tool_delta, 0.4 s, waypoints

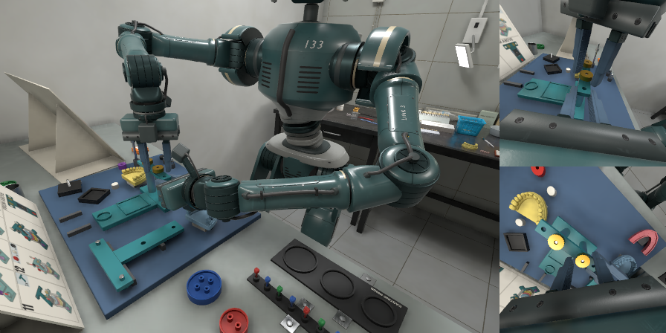R -207 277 527, 0 100 0, 99 0 14, 36. L -182 303 502, -69 27 67, 69 0 72, 22. Base. Camera 1249, 1 46 89, 100 -3 0

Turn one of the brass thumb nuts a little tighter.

R499500502500500500464 L500500500500500500478 B500500500
